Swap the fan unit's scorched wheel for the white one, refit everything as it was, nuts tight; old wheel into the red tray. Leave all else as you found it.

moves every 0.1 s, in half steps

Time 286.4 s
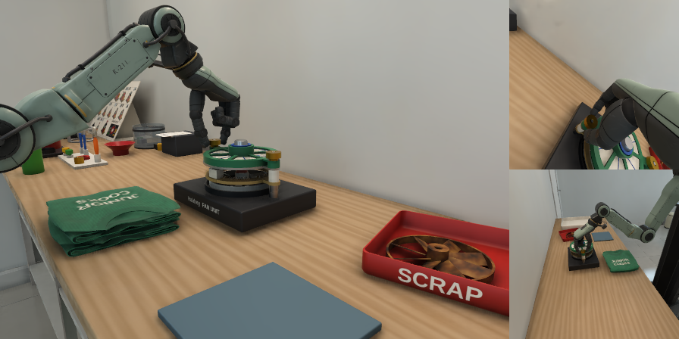C514 R477533459500600500576500565019t517529648i523581651m509554584r486550575e402520386

Rt483508500i516493500
Rt485509500i513491500
Rt495510500i506491499
Rt504510499i498491498
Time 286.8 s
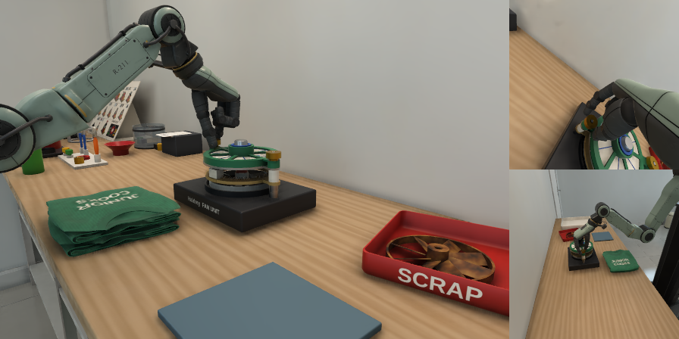C514 R477533459500600500576500565004t500539649i539571650m509554584r486550575e402520386

Rt508510499i494490498
Rt508505500i494493499
Rt507503500i495494498
Rt508503500i495495498
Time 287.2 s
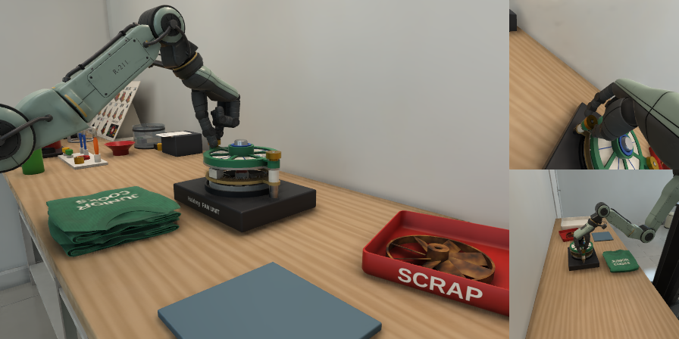C514 R477533459500600500576500565001t503541648i536570651m509554584r486550575e402520386

Rt510503499i494496497
Rt511502499i493496497
Rt512503499i492496498
Rt513504499i492495498
